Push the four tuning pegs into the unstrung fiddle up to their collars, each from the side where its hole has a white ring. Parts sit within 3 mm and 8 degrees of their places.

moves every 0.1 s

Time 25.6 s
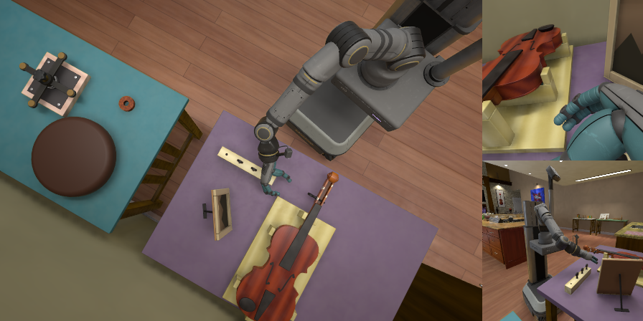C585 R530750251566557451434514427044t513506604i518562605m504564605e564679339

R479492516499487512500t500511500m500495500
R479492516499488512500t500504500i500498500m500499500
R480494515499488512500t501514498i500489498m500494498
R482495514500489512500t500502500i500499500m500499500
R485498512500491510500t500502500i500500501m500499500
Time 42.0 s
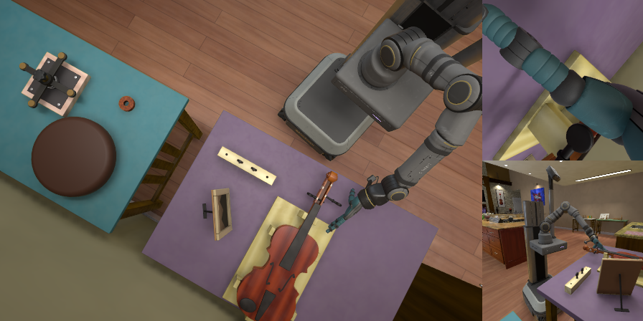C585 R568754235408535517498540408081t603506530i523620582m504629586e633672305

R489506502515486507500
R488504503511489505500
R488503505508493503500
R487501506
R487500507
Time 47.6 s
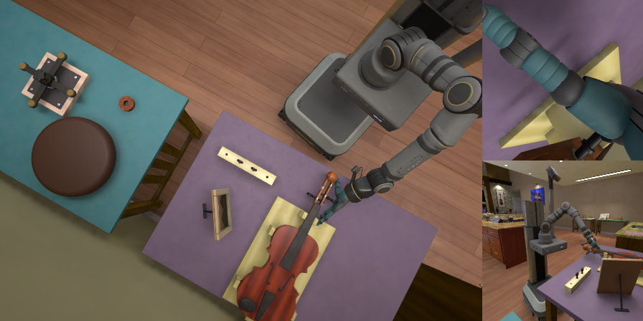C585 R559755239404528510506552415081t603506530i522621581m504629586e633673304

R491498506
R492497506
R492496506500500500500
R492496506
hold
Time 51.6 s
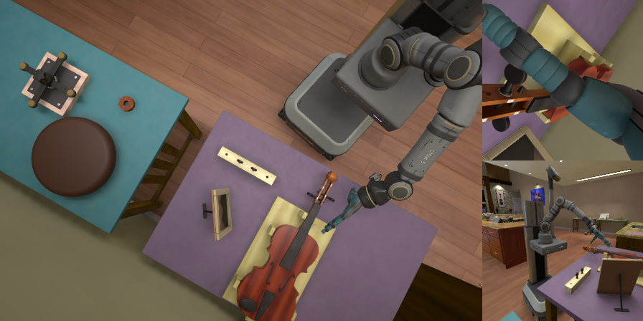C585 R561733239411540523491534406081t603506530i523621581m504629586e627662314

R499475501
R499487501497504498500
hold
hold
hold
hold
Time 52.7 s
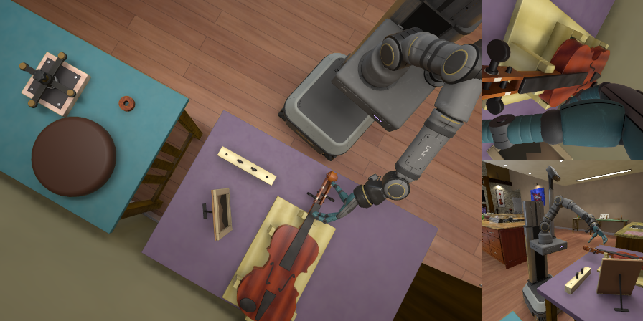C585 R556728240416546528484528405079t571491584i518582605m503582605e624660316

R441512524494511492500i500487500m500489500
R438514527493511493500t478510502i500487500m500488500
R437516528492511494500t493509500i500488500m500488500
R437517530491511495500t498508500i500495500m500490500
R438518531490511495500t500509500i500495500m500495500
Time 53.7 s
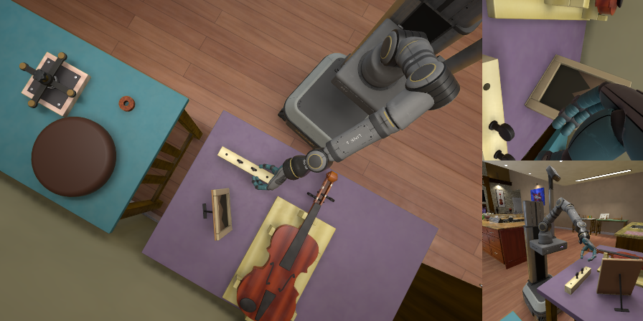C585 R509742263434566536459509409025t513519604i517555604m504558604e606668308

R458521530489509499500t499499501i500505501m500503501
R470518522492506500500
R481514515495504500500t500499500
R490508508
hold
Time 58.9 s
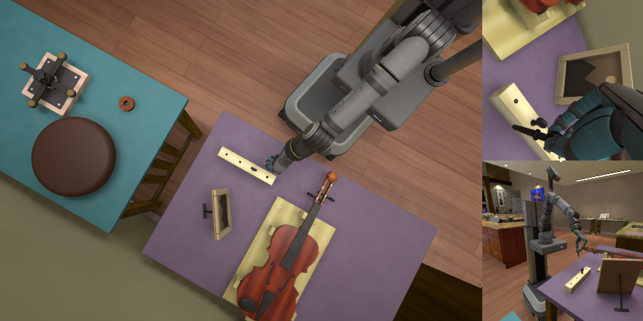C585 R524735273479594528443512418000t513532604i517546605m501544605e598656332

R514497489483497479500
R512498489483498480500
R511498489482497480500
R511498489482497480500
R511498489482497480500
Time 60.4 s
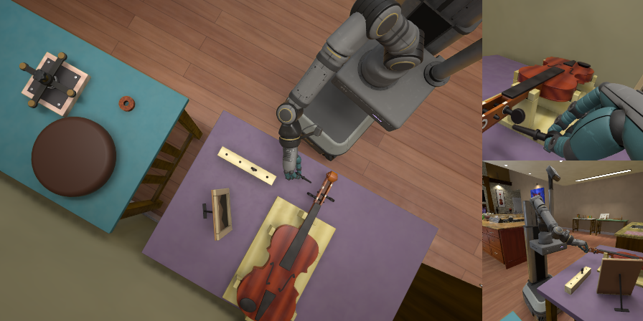C585 R544742261543578455456475414000t513532604i517546605m501544605e575665351

R517517496480498493500
R516515495484499494500
R513511495490499496500
R511507496494499498500
R507504497
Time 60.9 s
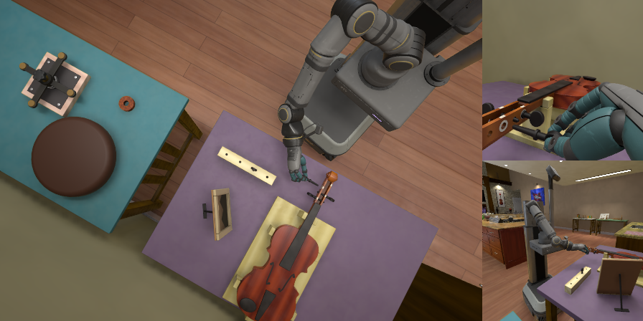C585 R550747259549566443455463419000t513532604i517546605m501544605e566674356

hold
hold
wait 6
R502500498500499500500
R504500496500497500500
R505501495
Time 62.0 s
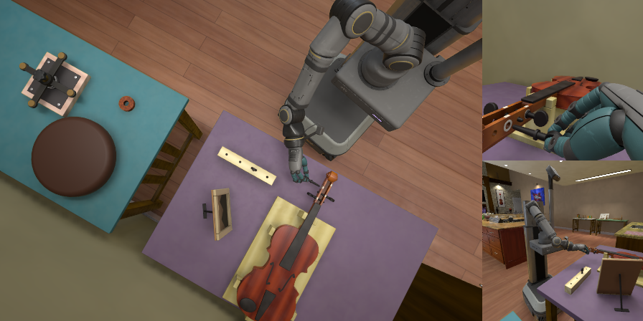C585 R551747258549566443456462419000t513532604i517546605m501544605e566675356

R504500496
R505500497
R506500497
R507500496
R507500495501500499500
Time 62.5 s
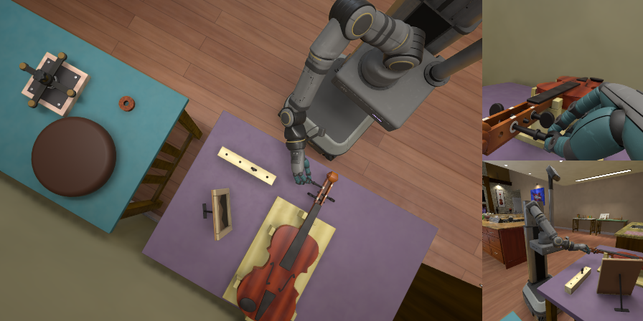C585 R553747257550566444457462418000t513532604i517546605m501544605e566675355

R506500496506500496500
R505500495511500493500
R504500495516500491500
R503499495519499489500
R503499495520499489500
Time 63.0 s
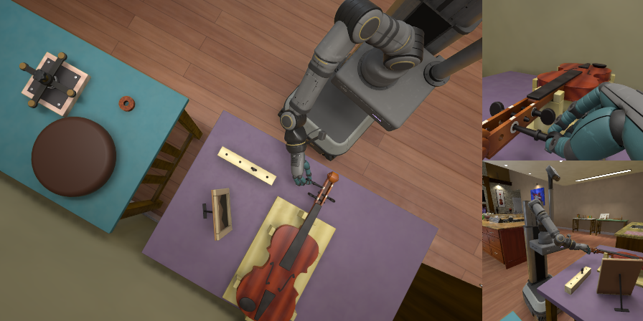C585 R553748256556568453454478414000t512532604i517545605m501545605e569671350

R503499495519500489500
R503499496515500492500
hold
hold
hold
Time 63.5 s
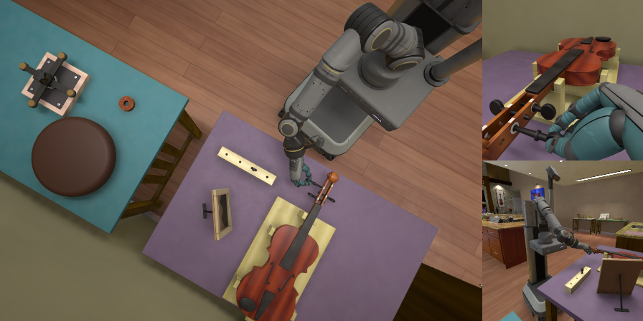C585 R553747256562570465453498412001t512532604i517545605m501545605e573668344

hold
hold
R502500499
R501500500
hold
hold
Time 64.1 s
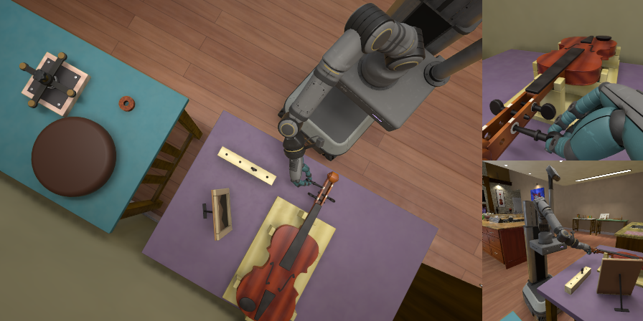C585 R553747256563570466453498412001t512532604i517545605m501545605e573668343

hold
Rt508501498i500504499m498510499
Rt513474501i499509500m499510499
Rt511464501i498520503m498514502
Rt511463500i499520503m496519505
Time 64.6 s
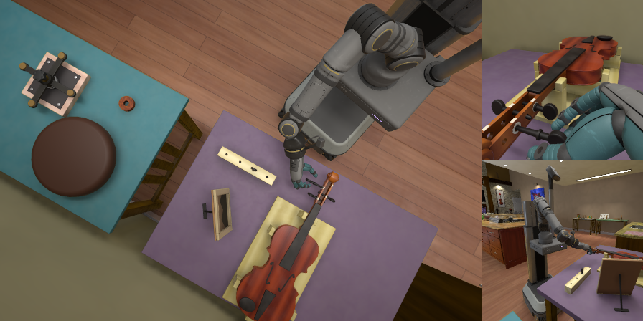C585 R553747256563570466454498411037t523508606i516559607m499557605e573668343

R499500500t512472495i501520501m500520504
Rt513477491i503519498m503521502
Rt513483491i503519497m505521500
Rt511489493i503519496m504521498
Rt512495494i502518494m503521496
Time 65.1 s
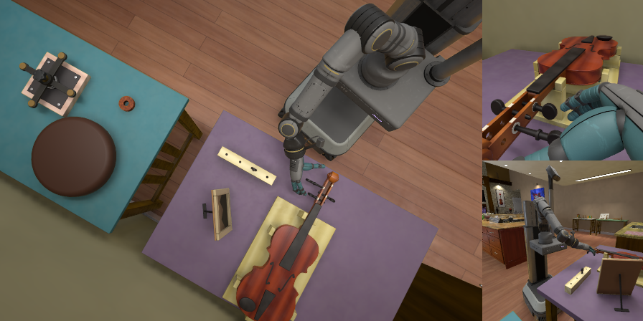C585 R553748256563570466454498411081t540480597i519585605m502586608e573668343

Rt514499494i502515494m502520494
Rt515500493i501513493m501520492
Rt515500492i501513492m501519490
Rt513501493i501512492m500518488
Rt513502492i501512490m500516488
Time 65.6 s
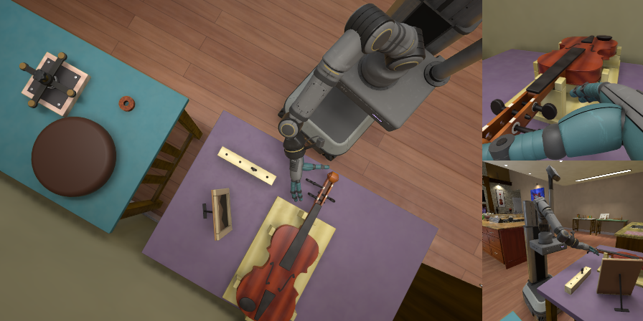C585 R553748256563570466454498411081t563482587i521608593m504618595e573668343

Rt513503491i501511490m500511491
R500500499500502498500t513502489i501510490m500508493
R500501498500504496500t511503490i501507492
R501503496501508492500t509503492
R501504495501512488500t508503493
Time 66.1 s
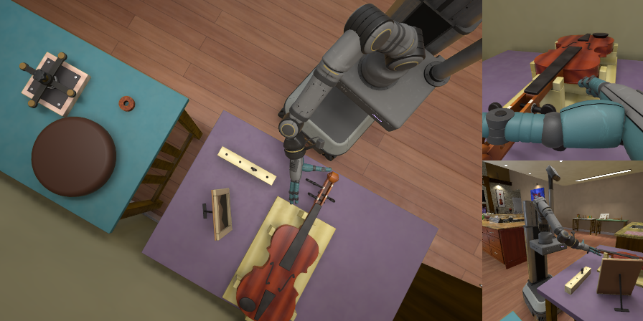C585 R553748255564567463449501414081t580485573i522620582m504629586e572668343

R502505493501515485500t507503494
R502505492502517483500t508504491
R503505492502517482500t509504487
R503505492502518482500t509503486
R503506492502518482500t507504489
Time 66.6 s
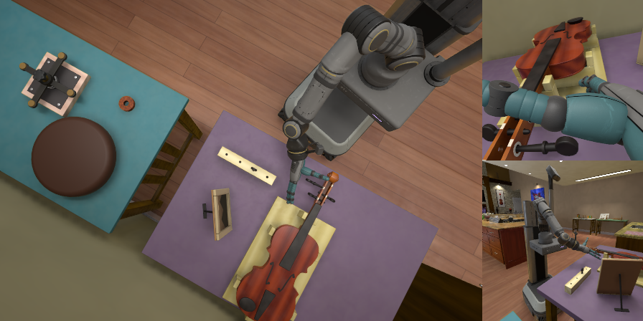C585 R555749252568553450434516427081t593493558i523620581m504629586e571669343

R503506492502519482500t506504490
R503506492502518482500t506505487
R504506491502518482500t506506486
R503506491502518482500t505505485
R504506491502518482500t504506486
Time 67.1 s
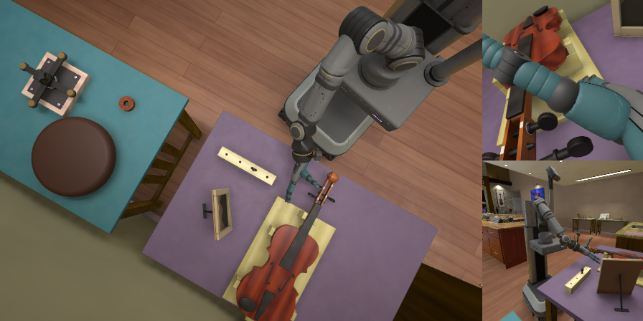C585 R556751248565538435424535445081t601502540i523620581m504629586e570671344

R504506492502518482500t503505487
R505506492502516484500
R507504492501513487500
R509502492501509491500
R512501492
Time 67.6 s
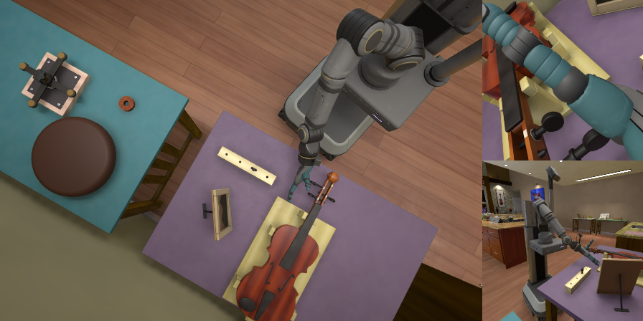C585 R558753244558528424424551460081t604507530i523620581m504629586e569672343

R513500492
R514500492500501499500
R514501492
R514501493
R516500492
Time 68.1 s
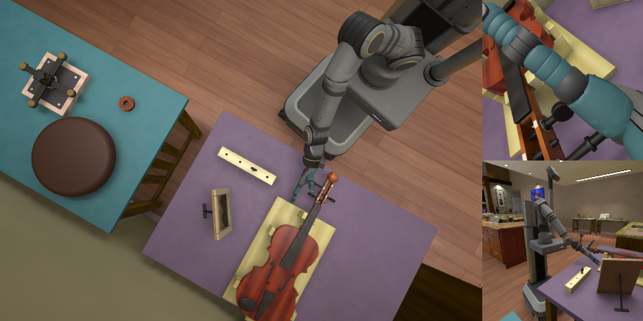C585 R561753243558527423424552462081t604506529i523620581m504629586e570671341

R517499491
R517499490
hold
hold
R512498491
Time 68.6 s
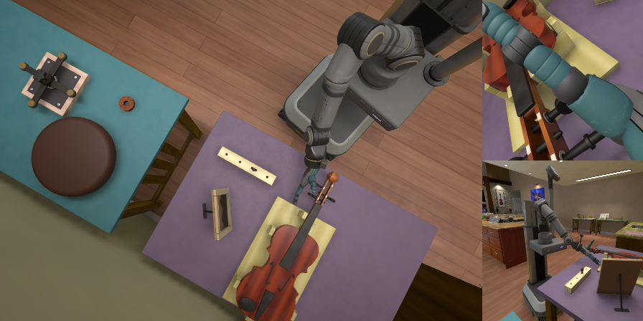C585 R563754242558526423425552461081t604506529i523620581m504629586e570671340

hold
hold
hold
R512496491
R513496490
R516495488
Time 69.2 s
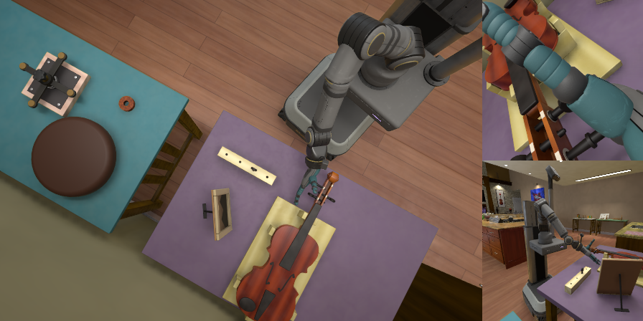C585 R564753242559526423425552460081t604506529i523620581m504629586e570671340

R518495486
R521496485
R522497485
R522498485
R520498486
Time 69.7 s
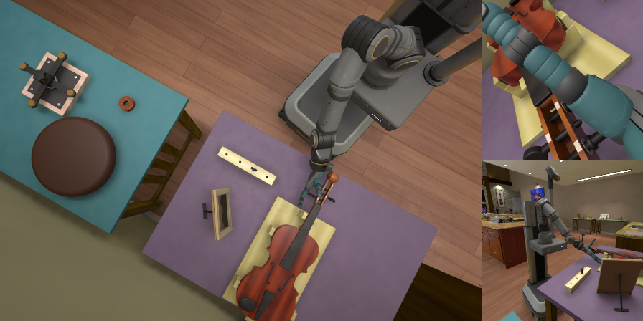C585 R567753240559526423425552460081t604506529i523620581m504629586e572670338

R517498488
Ri500500501
Ri500497504
Ri499496506
hold
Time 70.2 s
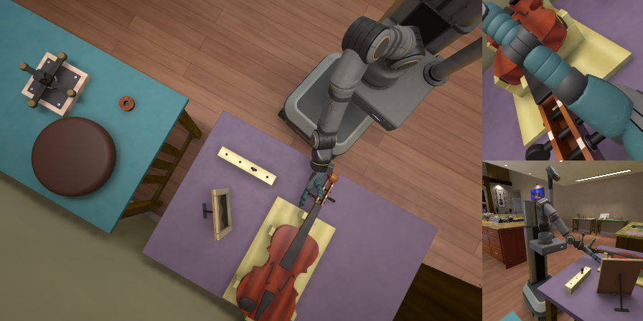C585 R567753239558526423425553461081t604506529i522618584m504629586e572670337

Ri500499502
Ri501502498
R512497491i502505493
R503499497e502499500
R491500504501500503500i501505493
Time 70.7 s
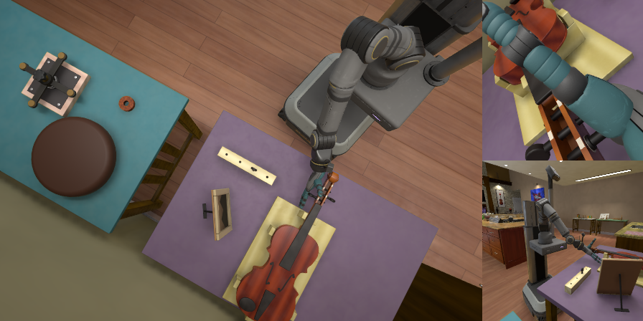C585 R567753239559526423425553460081t604506529i523620582m504629586e572670337

R479500511501498505500i501505493
R469499516501496508500i500505492
R459499521500492512500i500505493
R456498523499487515500i499500500
R456499523499485517500i500498502
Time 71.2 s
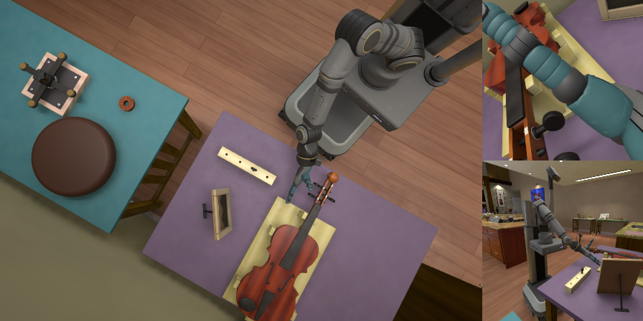C585 R556753245562533429423542452081t603506529i523625576m504629586e568673343

R459499523500484517500i499496505
R466499519500486515500i500497504
R474499515500489511500
R484500509500493507500
hold
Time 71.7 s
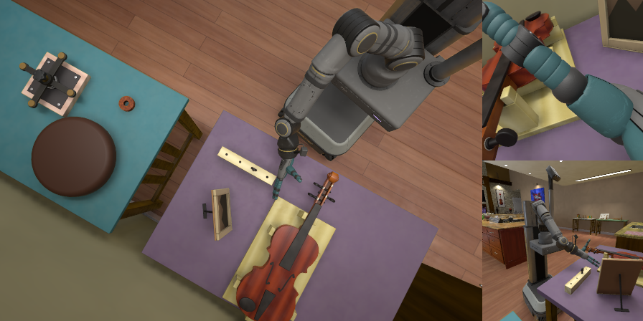C585 R545753252566543439425530440081t603506529i523621581m504629586e567674344

R497500502
hold
hold
R497499501500499501500t497495514i498487512m500482514
R494498502500498502500t483487540i495454524m500452520
R487497504500496504500t461486558i495453522m500451517
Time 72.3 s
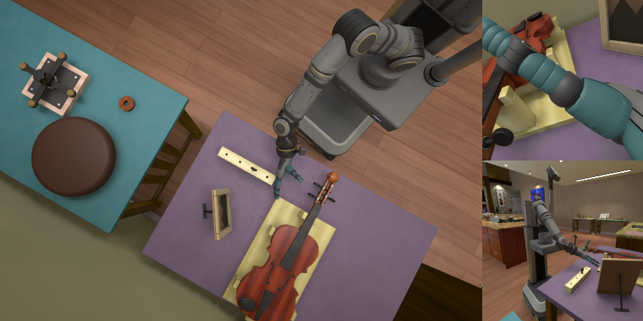C585 R544753253567545440426529439081t602504536i522615587m504621593e567674344

R481496507500494506500t437493559i497463512
R474494509499492508500t422506541i499480502
R469493511499490510500t442510520i500487500m500491500
R465493513499489512500i500489500m500488500
R463492514499488513500t489508500i500495500m500488500
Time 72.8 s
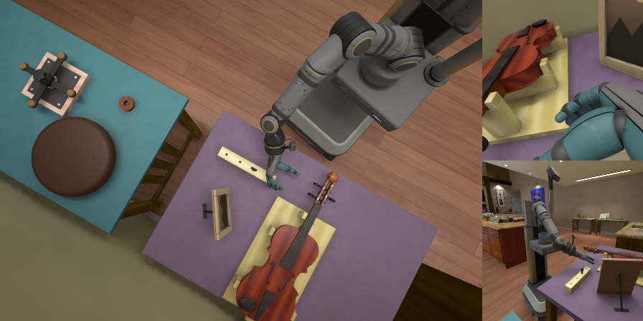C585 R534751256567551447430520431056t516500605i518564605m504573606e565677343

R462492514499488513500t497508499i500496500m500488499
R461492514500488513500t499510500m500495500
R461492514500488513500t500512500m500495500
R462492514499488513500t500501500m500499500
R464493514499489512500t500509499i500493499m500495499
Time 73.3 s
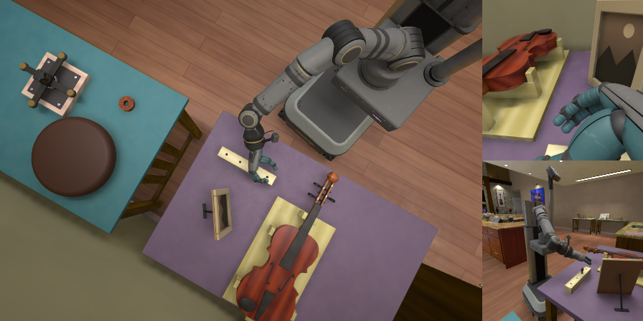C585 R519748262565562457440508420037t513512605i518561605m504562605e561683341

R467495512499489511500t500501500i500500501m500499500
R472498510500491509500t500505500i500501500
R478501508500493508500t500506500i500499500m500499500
R485503506t501518496i500490497m500494498
R492503504500497503500t500502500i500500499m500499500
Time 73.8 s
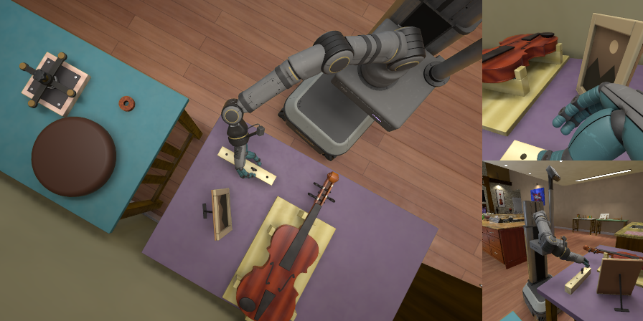C585 R509748266562570464449501414029t513518604i518558605m504560605e558692339

R496503502i500504501m500502501
Rm500504501
Ri500504501
hold
hold
R500509499t500506500i500495500m500495500
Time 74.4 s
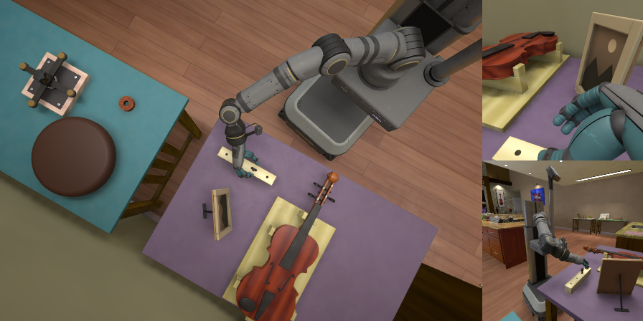C585 R508749266562571465450500413030t513518604i518561605m504561605e557694339

R500518499
R500521499i500495500
R500518500t500504500i500494500m500495500
R500512500t500504500i500495500m500495500
Ri500494500m500495500
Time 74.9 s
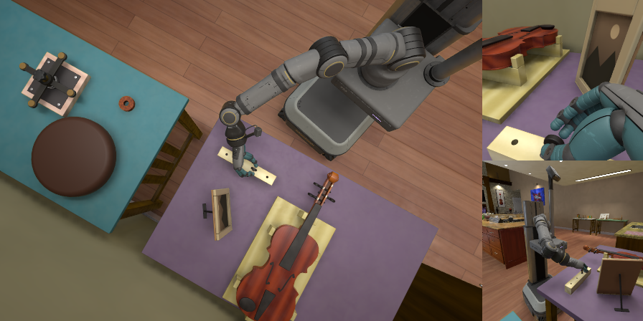C585 R508755266562571465450500413016t513525604i518553606m504553605e556697338

Rt500504500i500494500m500495500
Rt500504500i500494500m500495500
Rt500504500i500494500m500495500
Rt500504500i500494500m500495500
Rt499500500i500498500m500495500
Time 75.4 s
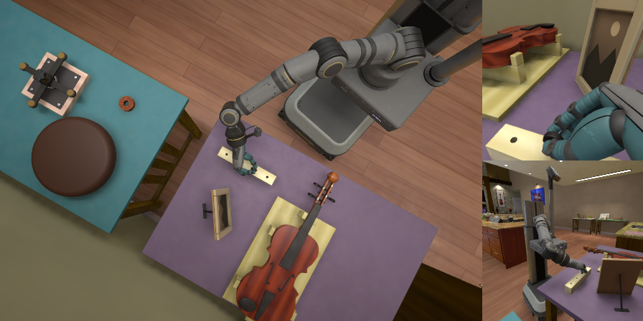C585 R508756266562571465450500413005t513529605i518546606m504547606e556698338

Rt500508497i499493497m500498498
Rt502523490i498485493m500494496
Rt505535480i498478487m500491493
Rt506536479i499476486m501489494
Rm501489494
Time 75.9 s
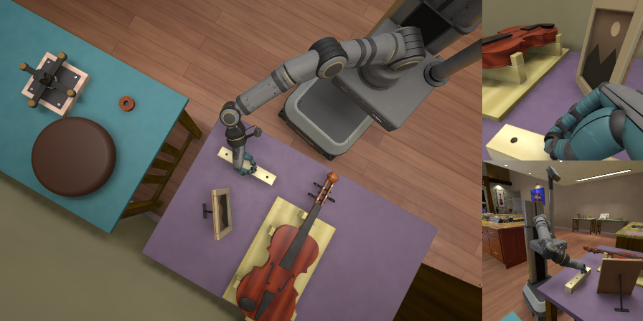C585 R508756266562571465450500413001t513531604i516545605m503545604e556698338

Rt505534480
hold
Rt506534480
hold
hold
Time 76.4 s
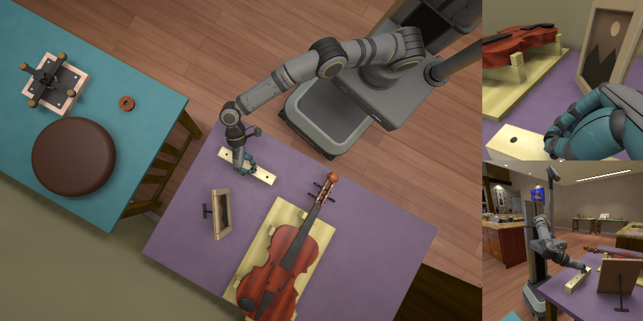C585 R508756266562571465450500413001t513532604i517544605m503546605e556698338

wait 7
R500495500
R500488500
R500477500
R501468500500500501500
R505463496501501503500
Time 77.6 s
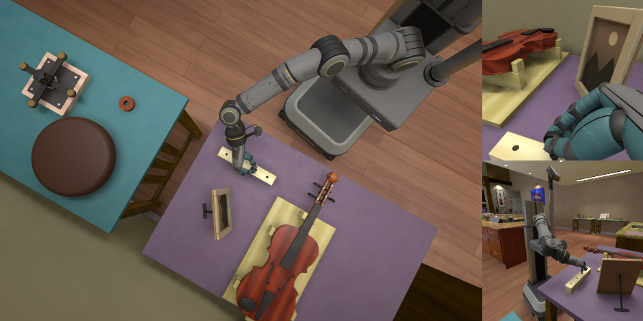C585 R508752266561571465450500413001t513532604i517544605m503546605e557695339

R511463490503501506500
R520466481507502510500
R528471474510503514500
R535476468513504518500
R539479465514504520500
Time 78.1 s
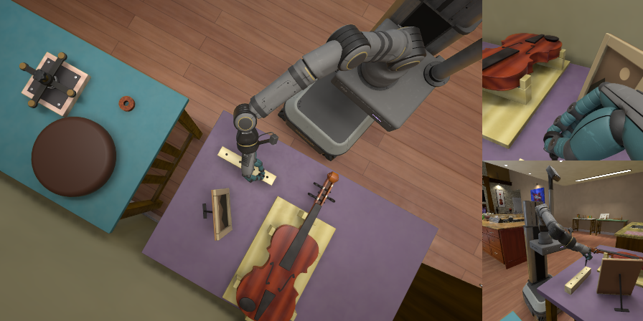C585 R515739259550581470448501415001t513532604i517544605m503546605e566678337

R541481464514504521500
R542482465514504521500
R545483468512504522500
R547483471511504523500
R550484473510503524500
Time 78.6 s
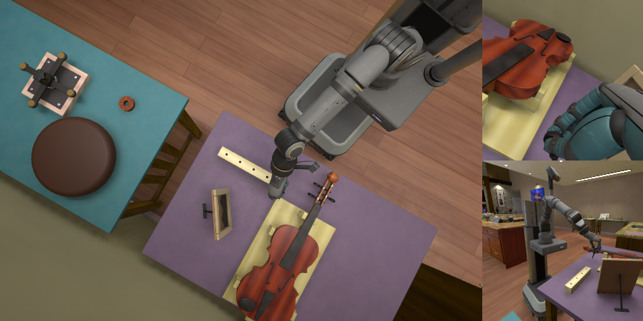C585 R528733248527595483443501418001t513532604i517544605m503546605e584663330

R552485475509503525500
R553485476509502525500
R554485477509502524500
R554485477508501524500
R554486477508502524500
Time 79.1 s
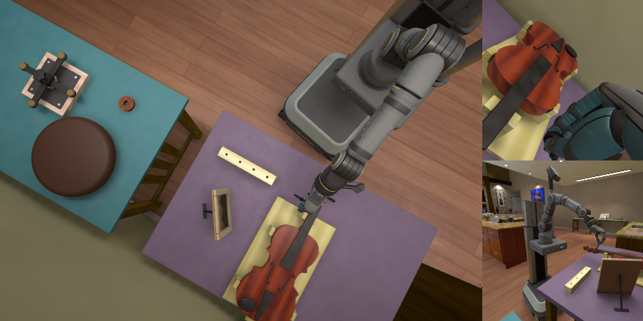C585 R547728239494600496441494420001t513532604i517544605m503546605e605657325

R554487477508502525500
R554489479508502525500
R553498485507502526500
R551509493506502526500
R549525505505502526500
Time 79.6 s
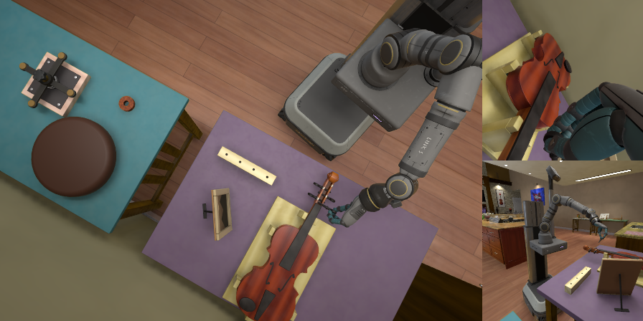C585 R566725232463593508443484420001t513532604i517544605m503546605e622658320

R546537515503501526500
R544546522502500526500
R541549525501500525500
R532544524501500522500e548528489
R522536521500500517500
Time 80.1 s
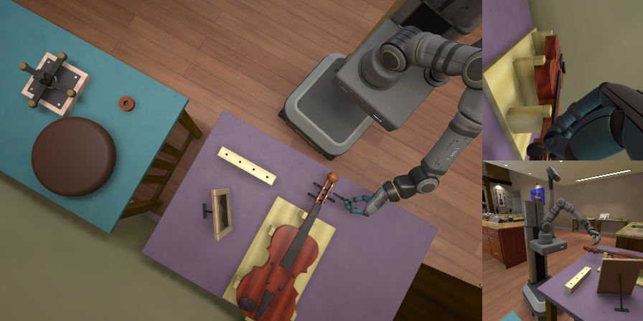C585 R584742239432573512451467419001t513532604i517544605m503546605e641665316

R510524516500500511500
R502515511
hold
hold
hold
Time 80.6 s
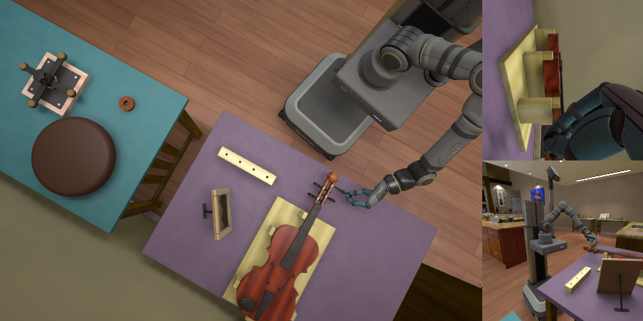C585 R586748243425566512454462419001t513532604i517544605m503546605e647670315

hold
R497501502501498501500
R495501503501496502500
R494501503501496502500
R494500503
